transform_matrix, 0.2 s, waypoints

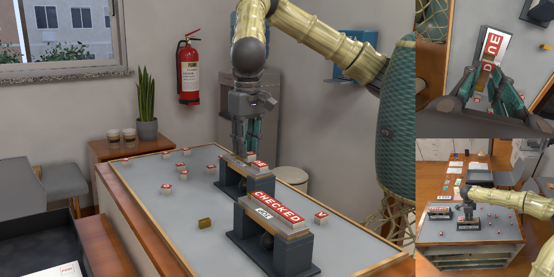R 644 100 138, 0 0 -100, 93 36 0, 25. Camera 837 962 445, -10 -95 -31, -99 11 -1
matrix: -0.357 0.934 -0.003 0.644 0.934 0.357 -0.001 0.100 0.000 -0.003 -1.000 0.138; gripper: 0.025

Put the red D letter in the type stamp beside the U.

matrix: -0.365 0.931 -0.003 0.642 0.931 0.365 -0.001 0.101 0.001 -0.003 -1.000 0.135; gripper: 0.000
